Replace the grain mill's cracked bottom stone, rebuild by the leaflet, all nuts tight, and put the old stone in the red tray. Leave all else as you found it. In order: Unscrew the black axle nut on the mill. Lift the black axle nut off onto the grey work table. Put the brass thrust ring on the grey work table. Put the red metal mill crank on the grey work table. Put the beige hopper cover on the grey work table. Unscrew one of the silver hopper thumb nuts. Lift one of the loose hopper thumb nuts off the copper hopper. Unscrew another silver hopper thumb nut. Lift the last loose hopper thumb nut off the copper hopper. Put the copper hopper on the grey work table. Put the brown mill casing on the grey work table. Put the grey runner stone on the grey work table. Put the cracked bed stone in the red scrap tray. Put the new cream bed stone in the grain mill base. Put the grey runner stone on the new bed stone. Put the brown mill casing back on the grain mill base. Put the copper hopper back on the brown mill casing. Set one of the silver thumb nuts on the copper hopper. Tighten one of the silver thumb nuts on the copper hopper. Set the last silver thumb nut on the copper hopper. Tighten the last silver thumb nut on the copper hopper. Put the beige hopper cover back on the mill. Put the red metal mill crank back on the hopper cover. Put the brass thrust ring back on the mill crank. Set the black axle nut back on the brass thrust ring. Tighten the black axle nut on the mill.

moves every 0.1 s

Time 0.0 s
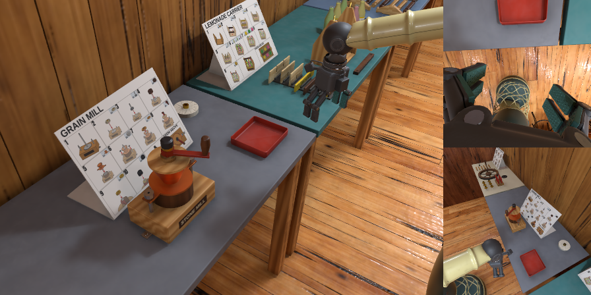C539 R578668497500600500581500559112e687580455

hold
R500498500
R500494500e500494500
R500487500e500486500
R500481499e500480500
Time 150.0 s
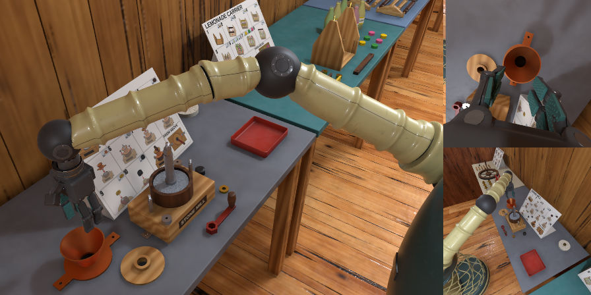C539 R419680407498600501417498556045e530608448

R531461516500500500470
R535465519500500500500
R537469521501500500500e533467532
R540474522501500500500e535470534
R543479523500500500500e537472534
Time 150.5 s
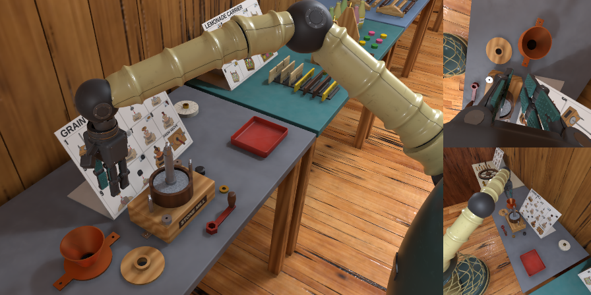C539 R439663418496600502417495556027e547589464

R545485524500500500500e539475533
R545489525e539479533
R545495525501500500500e538483533
R545502525
R544511525500500500500
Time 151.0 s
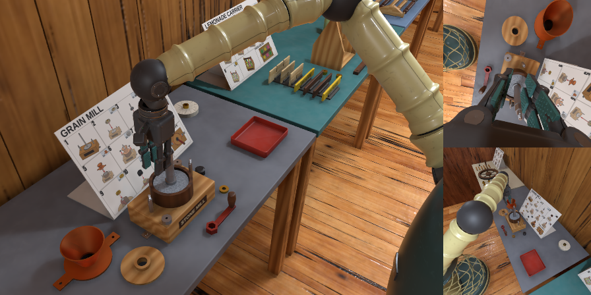C539 R463660432494600504417493556027e569577482

R541520524500500500500
R534532521501500500500e522503525
R524539517e511508520
R513539510e501510512
R505533505501500500500e496508505
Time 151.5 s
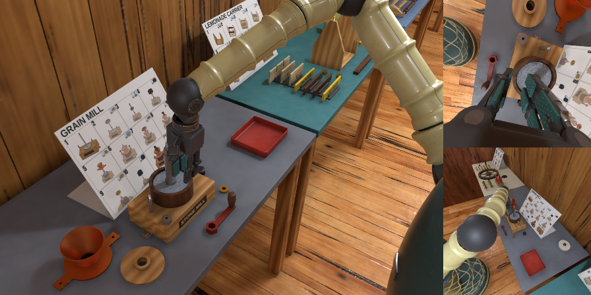C539 R476679441493600504417492556027e579578494

R502519501
R501505500
hold
R500500500
hold
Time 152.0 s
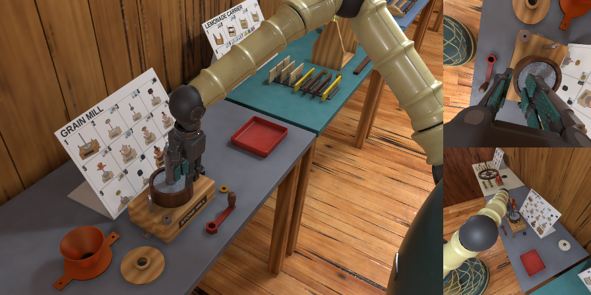C539 R477682442493600505417491556027e578580495

hold
hold
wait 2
R499512500
R499523501
R498525501
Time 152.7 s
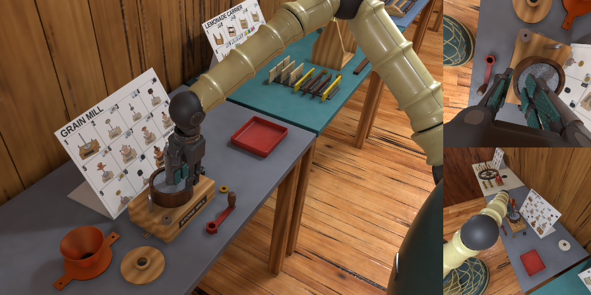C539 R476687442493600505417491556027e576581494

R498517501
R500508500
hold
hold
hold
R500500500500500500473
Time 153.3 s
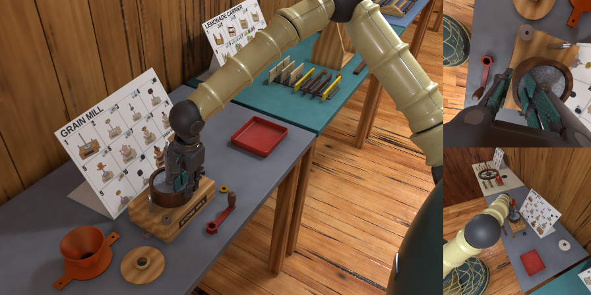C539 R476691442493600505417491556027e574583494

hold
hold
hold
hold
hold
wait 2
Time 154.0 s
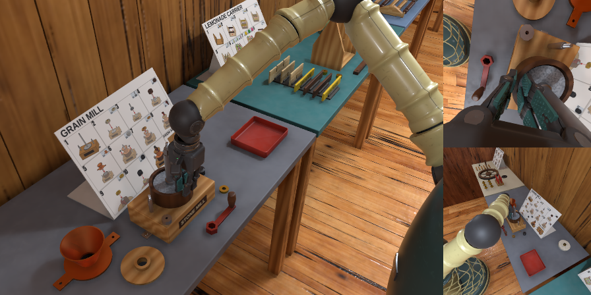C539 R476691442493600505417491556013e574583494

R500484500e506497503
R500468500e512492503
R501460500e514488500
R500460499500500500500e513488498
R499461499e512489498
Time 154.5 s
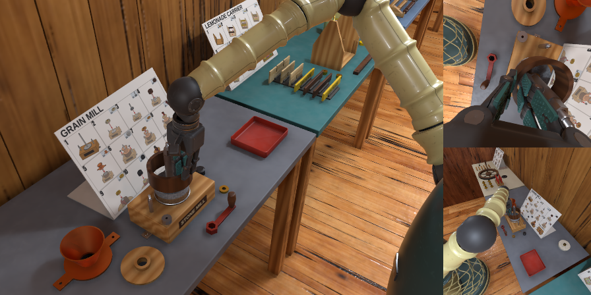C539 R476676442493600505417491556013e580579495

R499461500e511489497
R501462500e511489497
R500461500e510489496
R500461499e509490496
R499461500
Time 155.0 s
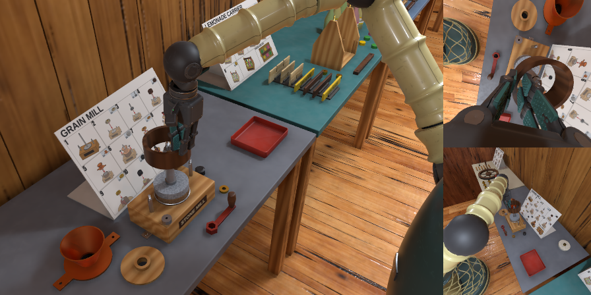C539 R476653442493600505417492556013e585573493

R500460501
R503461502
R510468509e517493504
R518478519e523498514
R527495530e530503524
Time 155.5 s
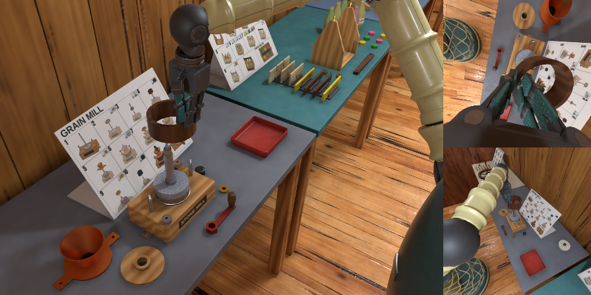C539 R482637448493600505417491556013e594569494

R533512535e534507529
R534524535e534511531
R532529533e531514530
R530533530e528516528
R529536529e527518526
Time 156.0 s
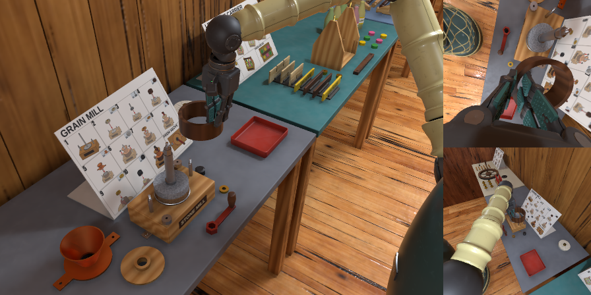C539 R499652467493600505417491556013e611575511

R527538528e525519525
R526540526e522520524
R524542524e520521522
R523545523e518522520
R520546521e515522519
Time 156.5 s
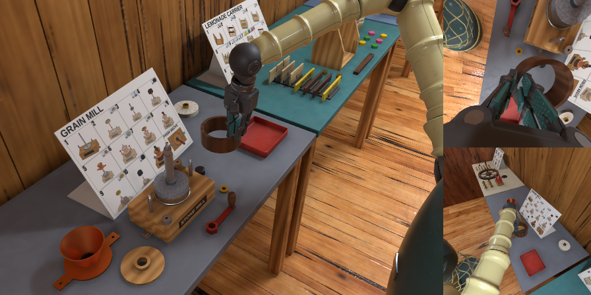C539 R512675481493600504417492556013e623587523

R518547518e511521517
R515550515e506521515
R513550512e502520512
R509548508e496517509
R505542503e492514507
